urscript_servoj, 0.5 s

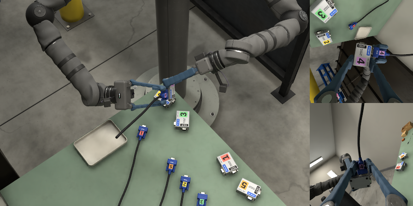R joints 77 44 -108 84 -122 -62 -84, 607 -60 250, 22 94 25, 77 -1 -63, 29. L joints 55 35 -52 103 114 -68 109, 540 -25 232, 9 -86 -50, 59 -35 72, 48. Camera 1435 -48 1538, -53 -2 -85, 2 100 -4
servoj([1.3492, 0.7632, -1.8827, 1.4600, -2.1360, -1.0864, -1.4695]) # right
rq_move(195) # right
servoj([0.9612, 0.6067, -0.9037, 1.8003, 1.9908, -1.1896, 1.8987]) # left
rq_move(155) # left

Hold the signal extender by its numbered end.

servoj([1.3532, 0.7629, -1.8766, 1.4517, -2.1338, -1.0947, -1.4517]) # right
rq_move(255) # right
servoj([0.9675, 0.6040, -0.9011, 1.7964, 1.9971, -1.1882, 1.9007]) # left
rq_move(176) # left
